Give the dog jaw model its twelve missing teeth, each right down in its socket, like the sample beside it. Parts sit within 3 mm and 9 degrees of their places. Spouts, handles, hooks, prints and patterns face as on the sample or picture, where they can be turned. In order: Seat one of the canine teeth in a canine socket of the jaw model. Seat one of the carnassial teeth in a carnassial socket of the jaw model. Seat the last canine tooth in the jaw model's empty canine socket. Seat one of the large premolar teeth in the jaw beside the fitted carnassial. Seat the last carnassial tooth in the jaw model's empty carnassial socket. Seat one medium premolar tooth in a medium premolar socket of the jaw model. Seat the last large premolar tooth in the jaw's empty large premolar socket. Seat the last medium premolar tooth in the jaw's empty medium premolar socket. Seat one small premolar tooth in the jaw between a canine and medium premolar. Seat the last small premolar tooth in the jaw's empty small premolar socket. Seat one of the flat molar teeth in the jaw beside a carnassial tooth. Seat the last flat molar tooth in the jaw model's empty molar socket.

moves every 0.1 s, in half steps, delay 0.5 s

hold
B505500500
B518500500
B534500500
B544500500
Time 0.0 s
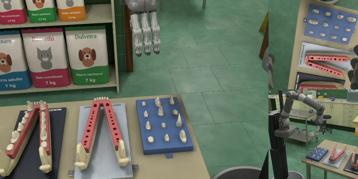C536 R500616493500600500525500403152t500408676i530590678m500590678r470590678e596523494

B545500500
B538500500
B524500500
hold
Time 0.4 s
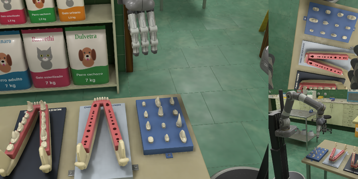C536 R496616492499600500525500403152t500408676i530590678m500590678r470590678e593523494

hold
hold
hold
hold
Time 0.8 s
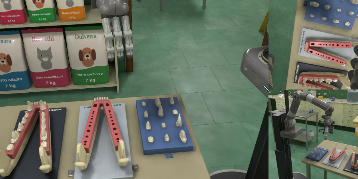C536 R477617487500600500525500403152t500408676i530590678m500590678r470590678e575523489

hold
hold
Ri500502499r500502499
Ri500509496r500509496
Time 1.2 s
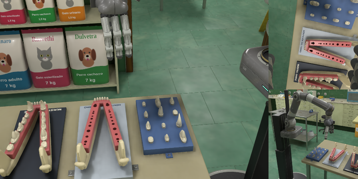C536 R477616487500600500525500403152t500408676i530590678m500590678r470590678e573523488

Ri500517491r500517491
Ri500523488r500523488
Ri500520488r500520488
Ri500516489r500516489
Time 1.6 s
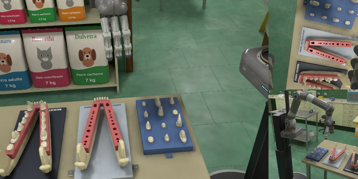C536 R477616487500600500525500403152t500408676i530590678m500590678r470590678e573523488

Ri500507494r500507494
Ri500506495r500506495
Ri500505496r500505496
R501500498500502500500t500507500i500507494m500494500r500507494
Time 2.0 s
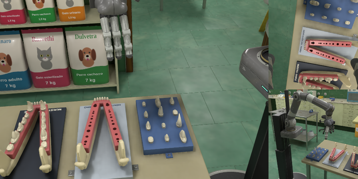C536 R477616487500600500525500403152t500407676i530610668m500590678r470610668e573523488

R505500497500504500500t500512500m500488500
R512500495500510500500t500511500i500504496m500489500r500504496
R522500493500518500500t500510499m500490499
R530500490500524500500t500508499m500490499
R540500485500532500500t500507500m500489500
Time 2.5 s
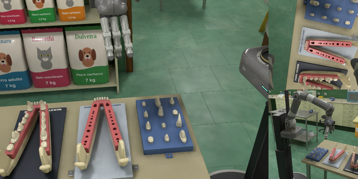C536 R477616487500600500525500403152t500407676i530620662m500590678r470620662e573523488

R548500481500540500500t500506500m500488500
R555498479500546500500t500507500m500488500
R558500479500550500500t500507500m500488500
R559508478498550499500t500508500m500488500
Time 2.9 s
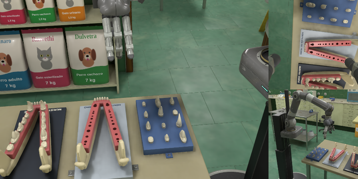C536 R480616486500600500515500401132t500421676i530622660m500576678r470622660e575522488

R559516478498550499500t500508499m500488500
R559526478501550498500t500509500m500488500
R561534476501550498500t500509500m500488500
R561544476498550499500t500510500m500488500
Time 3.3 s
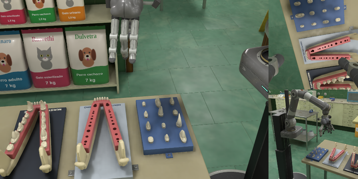C536 R491616481499600500482500402110t500429676i530621661m500562678r470621661e584518485

R559554478498550499500t500510500m500488500
R558564479500550500500t500510500m500488500
R559574478500550500500t500510500m500488500
R561582476500550500500t500511500m500488500
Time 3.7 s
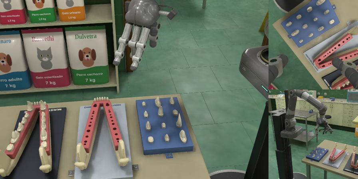C536 R505621476500600501446500416087t500437676i530621661m500548678r470621661e595514483

R558588479500548500500t500512500m500495500
R551588481498544499500t500512500m500495500
R546584481498538499500t500512500m500496500
R536576486499530502500t500513500
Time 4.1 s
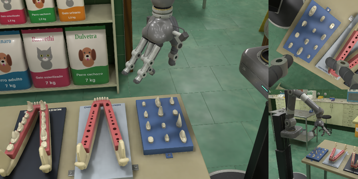C536 R518634471500600500418500443063t500448676i530621661m500534678r470621661e601513481

R528566490499522502500t500513500m500498500
R518556495500514500500t500504499i500503497m500493498r500503497
R510546498500508500500t500502500i500504496m500500499r500504496
R503536500t500504499m500496499
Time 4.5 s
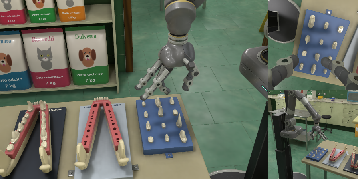C536 R530654466501600500403501475042t500460676i530621661m500525678r470621661e598514480

R501526498t500512497i500502499m500487496r500501499
R500518500t500504500i500505496m500502501r500505496
R500510500r500503497
Rr500505496
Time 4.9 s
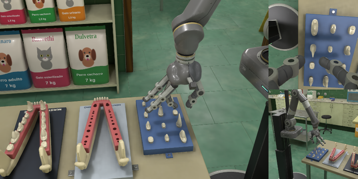C536 R535668464501600500401501490026t500471676i530620661m500520677r470620661e589516478

Rr500505496
hold
hold
R499504502m500501500
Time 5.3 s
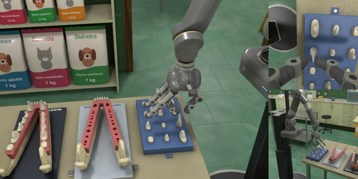C536 R535673464500600500400500491015t500477675i530622659m500515676r470620661e583518476

R500510503
R499520504
R499528504
R497536503
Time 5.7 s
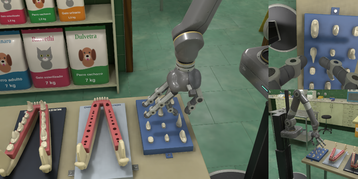C536 R535673463500600500400500491023t500476676i530624657m500522678r470624658e583519476

R497540503
R499538504
R499530504
R499520502
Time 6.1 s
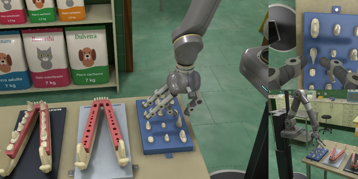C536 R535677464500600500400500491024t500476676i530624657m500523678r470625657e581520476

R500512500
R500506500
hold
hold
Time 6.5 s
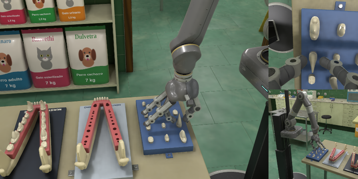C536 R535685465501600500400501491024t500476676i530624657m500523678r470625657e572524475

hold
Rt500505500m500495500
hold
hold
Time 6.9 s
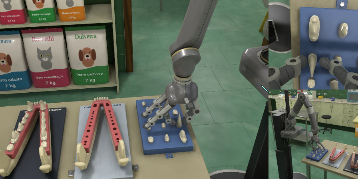C536 R535687465500600500400500491024t500476676i530624657m500523678r470625657e569526474

Rt500505500m500495500
Rt500505500m500495500
Rt500501500m500499500
Rt500502499i500498501m500496498r500497502
Rt500503498i500495504m500494497r500493506
R500496500t500505498i500493506m500493497r500493506
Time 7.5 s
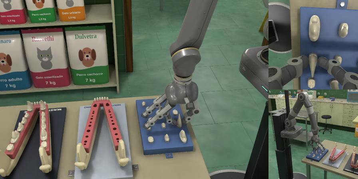C536 R535687465500600500400500491016t500479676i530624657m500518678r470625657e569526474

R500490500i500492506r500492506
R500478500i500492506m500494498r500492506
R500462500i500492506r500492506
R496448502500508500500i500492505r500492505
R485434505500522500500i500493505r500494504
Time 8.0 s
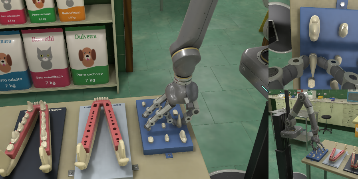C536 R535687465500600500400500491012t500481676i530621660m500517678r470621660e569526474

R468432509500540500500
R451442513500558500500i500497502r500497502
R437456517500578500500
R423470521500594500500
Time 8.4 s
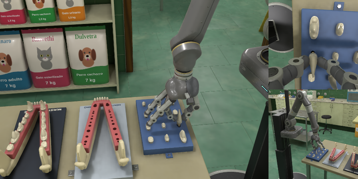C536 R535681465500600500400500491012t500481676i530612667m500517678r470612667e574523475

R416484522500604500500
R414496525502608501500
R414500525503608500500
R414500523502608501500
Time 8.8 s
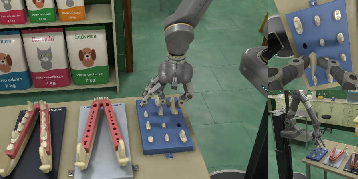C536 R527667468499600500404499528012t500481676i530606671m500517678r470607670e584518477

R414500523502608501500
R415500524502606501500e447538475
R417500525502606501500
R415500527502608501500
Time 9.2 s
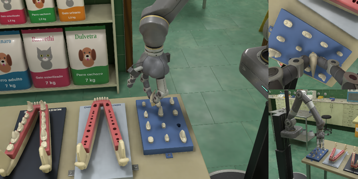C536 R508664473500600501454499589012t500481676i530605671m500517678r470605671e577522473

R419504522502602501500
R428508519502590501500
R441516515502574501500
R457524513502554501500
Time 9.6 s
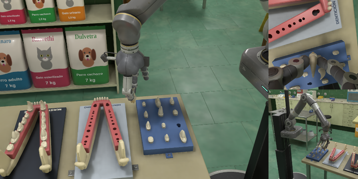C536 R489664479501600501534498594012t500481676i530605671m500517678r470605671e565530467

R474526509500532503500
R489518506500516503500
R499510502
hold
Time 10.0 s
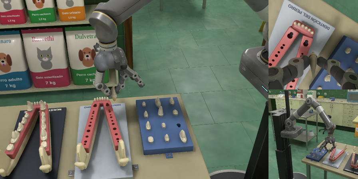C536 R472665484503600501589497546012t500481676i530605671m500517678r470605671e552542461

hold
hold
hold
R502500501500502500500
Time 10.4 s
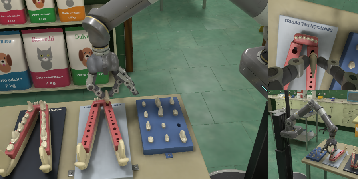C536 R467670486502600501597498524012t500481676i530605671m500517678r470605671e546549459

R499502502502502501500
R499506502502502501500
R500510500
R500510500
R500510500
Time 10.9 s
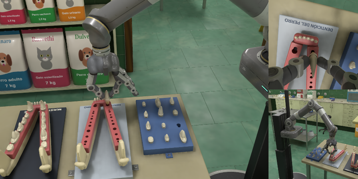C536 R468670485502600501597498525012t500481676i530605671m500517678r470605671e546549459

R500510500
R502510501
R502514501
R500516500
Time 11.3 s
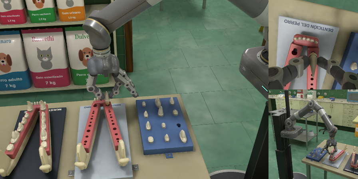C536 R467672486501600501597498523012t500481676i530605671m500517678r470605671e546550458

R500518500
R500520500
R500520500
R501520498
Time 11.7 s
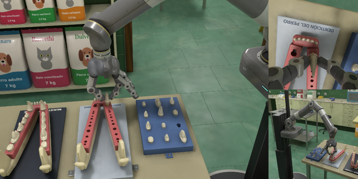C536 R467673486501600501597499523012t500482675i530605671m500517678r470605671e545551458

R501520498
R500518500
R502518501
R497502500
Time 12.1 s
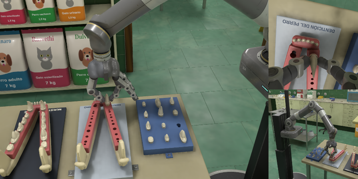C536 R467676486501600501597499523011t500482675i530605671m500517677r470605671e544552458

R500500500
hold
hold
hold
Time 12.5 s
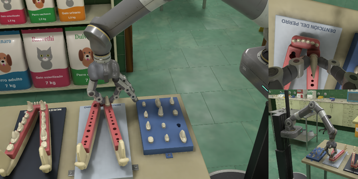C536 R467677485501600501597499523011t500483675i530605671m500517677r470605671e544553458

hold
R502502501t500503499
Rt500501500m500497500
R502500501t500499500m500501500
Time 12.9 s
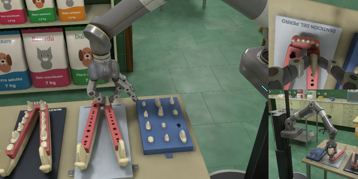C536 R467677485501600501597498523012t500482675i530605671m500517678r470605671e544553458

R502498501t500498500m500502500
R500494500t500497500m500503500
R500486500t500497500m500504500
R500472500t500497500i500501499m500503500r500501499
R502460501t500497500i500510493r500510493
R504456501i500514490m500501500r500514490
R513460503500502500500t500498500i500514490m500501500r500514490
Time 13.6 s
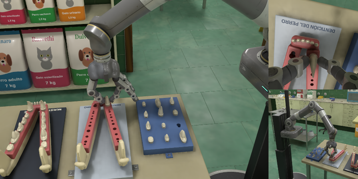C536 R467676486501600501597498523015t500480676i530605671m500518678r470605671e544552458

R539472510500504500500i500510492r500510492
R569486518500506500500i500507495r500507495
R595498525500508500500
R608510528500508500500i500503498r500503498
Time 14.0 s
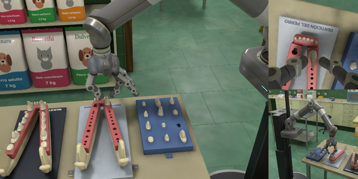C536 R468670486501600501597499523021t500477676i530610668m500522678r470610668e546550458

R612524530500508500500
R612536530498510499500
R610548530498510499500
R600556529500508500500
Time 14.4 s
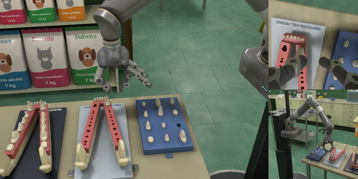C536 R479665488501600501598499520023t500476676i530623658m500522678r470623658e553542458

R571558519500506500500e492500525
R540556512
R517548505
R504538501
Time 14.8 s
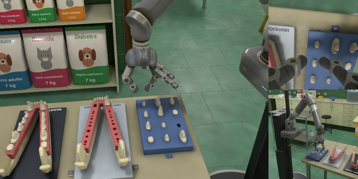C536 R504671494500600500599500513024t500475676i530625657m500522678r470625657e564532461

R500524500
R500512500
R500506500
hold
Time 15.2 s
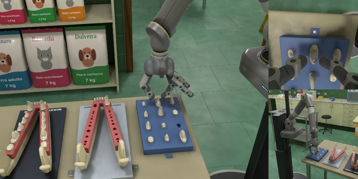C536 R518684498499600500600501509024t500475676i530625657m500522678r470625657e563531466

hold
hold
Rt500505500m500495500
hold
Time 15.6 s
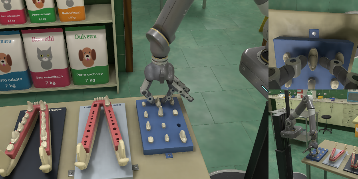C536 R518688498500600500600500510024t500475676i530625657m500522678r470625657e559534467

Rt500505500
Rt500505500m500495500
Rt500505500m500495500
Rt500501499m500498499
Rt500503498i500497502m500494497r500497502
Ri500494505r500494505
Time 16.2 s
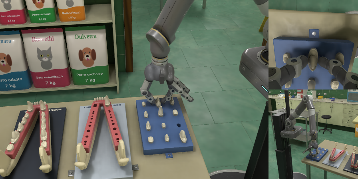C536 R518688498500600500600500510018t500478676i530625657m500519678r470625657e558535467

R500496500t500505499i500493506m500493498r500493506
R500490500i500496503r500496503
R500478500i500498501r500498501
R500462500
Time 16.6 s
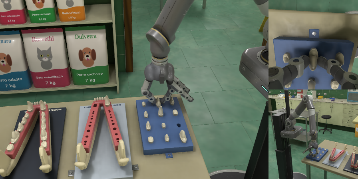C536 R518688498500600500600500510013t500481676i530625657m500517679r470625657e558535467

R495446493500492500500
R485436487500480500500
R470434476501462498500
R455442463501440498500
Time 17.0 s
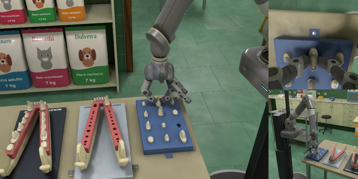C536 R518687498500600500600500509012t500481676i530615665m500517678r470615665e559534467

R440456450501420498500
R428472440501406498500
R422486434500396497500
R421496433500392497500
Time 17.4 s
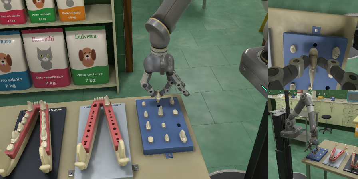C536 R516676497499600500599501517012t500481676i530609670m500517678r470609670e567528465

R419500432500392500500
R421500433499392502500
R421500433499392502500
R421500433499392502500
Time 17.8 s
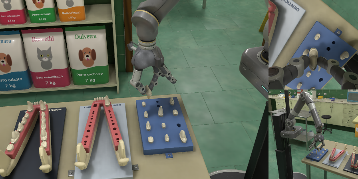C536 R504666486500600501573499568012t500482676i530609670m500517678r470609670e570527464

R419500432499392502500
R421500433499394502500
R425502437500398503500
R433508443500408503500
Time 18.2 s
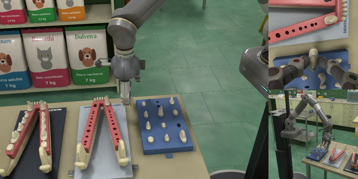C536 R485665472500600502498498600012t500482676i530609670m500517678r470609670e561533464

R447516454499426502500
R461524469499446502500
R475524480499466502500
R489518491499484502500
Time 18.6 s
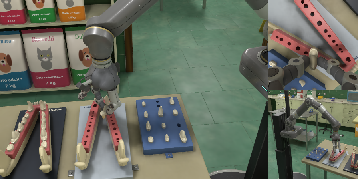C536 R467665457499600502425498566012t500482676i530609670m500517678r470609670e550542466

R497510497
hold
R502502501
hold
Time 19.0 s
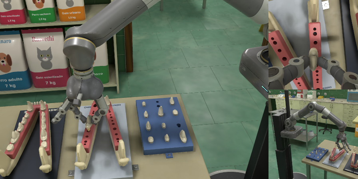C536 R455669447498600501401498513012t500482676i530609670m500517678r470609670e541553466

R500500500
R500500500
R500504500
R500506500500502497500
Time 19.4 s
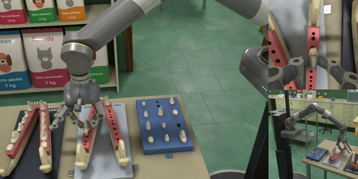C536 R453671445497600500400497506012t500482676i530609670m500517678r470609670e540556466

R500508500
R500510500500500500500
R502510501
R502512501
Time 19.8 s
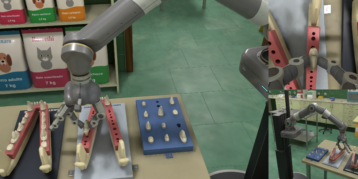C536 R453672446497600500400497506012t500482676i530609670m500517678r470609670e540555466

R500516500
R500516500e495506506
R502516501
R502518501
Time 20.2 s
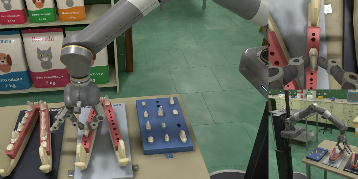C536 R453673445498600500400498507012t500482676i530609670m500517678r470609670e539557466

R500520500
R500520500
R502520501
R502518501
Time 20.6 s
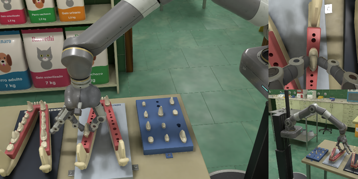C536 R453675445498600500400498507012t500482676i530609670m500517678r470609670e538557466

R502520501
R500522500
R500500500
hold
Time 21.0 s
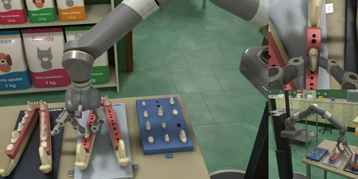C536 R453678445498600500400498507012t500482676i530609670m500517678r470609670e538559466

hold
hold
hold
hold
